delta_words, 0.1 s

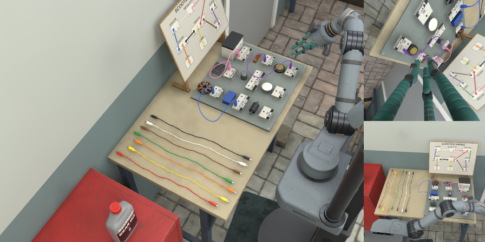R 434 1487 1421, -60 78 19, -55 -22 -81, 24. Base. Camera 1653, -5 82 57, 100 6 0

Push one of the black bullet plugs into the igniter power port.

R left 54 up 19 near 21 tipaway 8 ccw 9 tipright 2 B500500500
